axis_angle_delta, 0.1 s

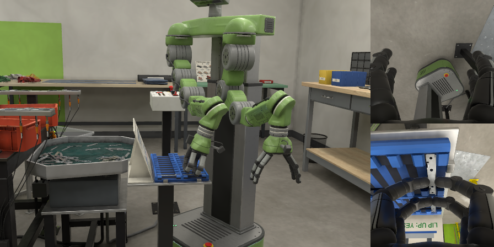R 416 289 97, 29 -18 -94, 54 84 0, 6, tips 18 -11 131, 18 12 131, -18 6 130, -18 -6 130. L 245 540 114, 0 0 -100, 83 -56 0, 126, tips 18 74 147, 18 -74 147, -18 -74 147, -18 74 147. Base. Camera 1234 1228 514, -63 -75 -18, -77 64 2

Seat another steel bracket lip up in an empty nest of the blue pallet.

right position: 0.0 0.0 0.2; gripper: 0.9; thumb: 0.0 -0.1 0.0; index: 0.0 0.2 0.0; middle: 0.0 0.1 -0.1; ring: 0.0 -0.1 -0.1
left position: 0.0 0.0 0.0
base: 0.0 0.0 0.0
